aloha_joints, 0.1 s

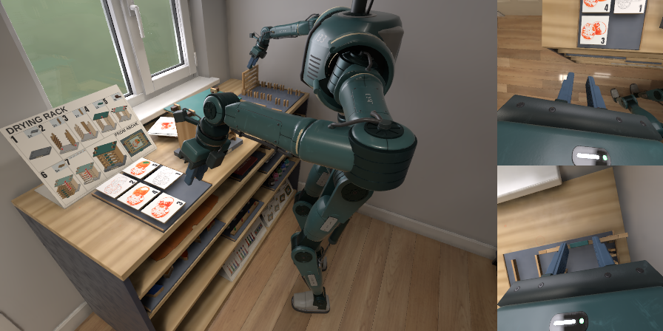R joints 56 82 -68 55 -82 48 -10, 451 -728 165, 47 -18 -86, -35 -94 0, 46. L joints 103 93 -106 125 -106 67 5, 404 398 228, 42 0 -91, -46 -87 -21, 24. Torso joints 479. Base. Camera 172 889 654, 15 -79 -60, -98 -17 -2
[1.806, 1.631, -1.857, 2.182, -1.849, 1.173, 0.080, 0.22, 0.980, 1.434, -1.185, 0.958, -1.430, 0.843, -0.180, 0.42, 0.479, 0.000, 0.000, 0.000]

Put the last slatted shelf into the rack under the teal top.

[1.806, 1.631, -1.857, 2.182, -1.849, 1.173, 0.080, 0.22, 0.976, 1.432, -1.186, 0.956, -1.428, 0.838, -0.181, 0.42, 0.479, 0.000, 0.000, 0.000]
